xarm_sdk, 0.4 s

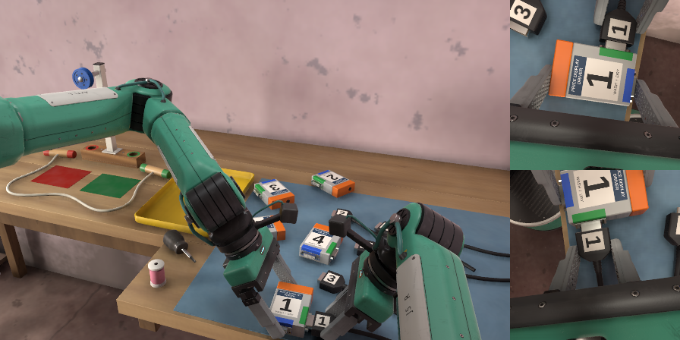R 579 -53 24, -37 33 -87, 64 77 1, 39. L 527 13 18, 41 -34 -85, -63 -77 1, 96. Camera 270 -464 544, 35 81 -46, 92 -40 0
right.set_servo_cartesian([578.7, -52.5, 24.1, 179.3, -29.8, 140.4])
right.set_gripper_position(300)
left.set_servo_cartesian([527.1, 12.7, 18.3, 179.6, -32.0, -39.0])
left.set_gripper_position(745)

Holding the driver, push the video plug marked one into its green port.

right.set_servo_cartesian([568.7, -43.7, 20.5, 179.1, -31.1, 141.1])
right.set_gripper_position(213)
left.set_servo_cartesian([530.1, 9.5, 14.5, 179.5, -32.0, -39.0])
left.set_gripper_position(657)
